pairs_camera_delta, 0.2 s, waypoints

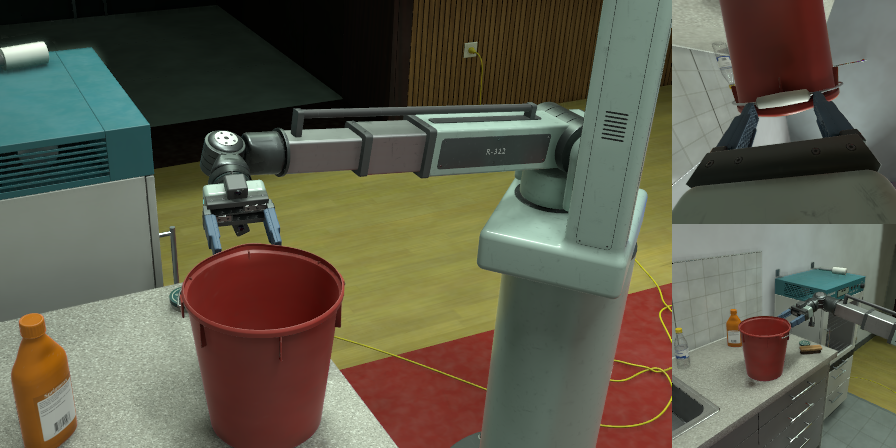R -132 33 1293, 26 67 -69, 96 -11 25, 78. Camera 863, 2 -88 -47

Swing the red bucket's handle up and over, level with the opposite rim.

position x=-2 y=-10 z=+4
